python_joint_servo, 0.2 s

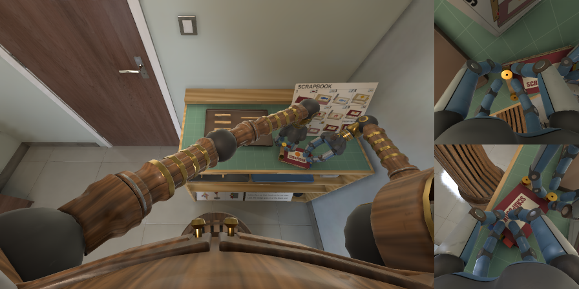R joints 85 56 -93 71 101 -102 16, 473 -496 43, -26 72 -65, 82 -19 -54, 17, tips 0 -18 179, 18 -1 179, 0 19 179, -18 0 179. L joints -38 56 -46 42 37 -88 164, 558 -391 43, 0 0 -100, 13 -99 0, 34, tips 0 27 179, 27 0 179, 0 -27 179, -27 0 179. Torso joints 442. Base. Camera 101 -7 849, 50 -1 -87, -3 -100 0
right.servo_j([1.475, 0.971, -1.630, 1.243, 1.764, -1.775, 0.279])
right.gripper.move(0.017)
right.move_thumb(0.000, -0.018, 0.179)
right.move_index(0.018, -0.001, 0.179)
right.move_middle(0.000, 0.019, 0.179)
right.move_ring(-0.018, 0.000, 0.179)
left.servo_j([-0.658, 0.978, -0.799, 0.732, 0.639, -1.535, 2.864])
left.gripper.move(0.034)
left.move_thumb(0.000, 0.027, 0.179)
left.move_index(0.027, 0.000, 0.179)
left.move_middle(0.000, -0.027, 0.179)
left.move_ring(-0.027, 0.000, 0.179)
torso.move(0.442)
base.move(0.000, 0.000, 0.000)

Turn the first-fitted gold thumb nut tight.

right.servo_j([1.474, 0.965, -1.634, 1.235, 1.759, -1.769, 0.272])
right.gripper.move(0.029)
right.move_index(0.018, 0.000, 0.179)
right.move_middle(-0.002, 0.030, 0.183)
right.move_ring(-0.040, 0.008, 0.186)
left.servo_j([-0.660, 0.978, -0.800, 0.732, 0.638, -1.534, 2.864])
left.gripper.move(0.035)
